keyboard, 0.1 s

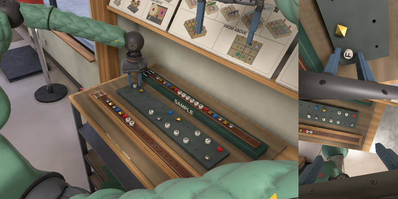R 179 223 573, 0 100 0, 88 0 -47, 110. L -61 639 986, 0 100 0, -98 0 -18, 33. Camera 683, 1 59 80, 100 -1 0

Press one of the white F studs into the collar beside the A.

-
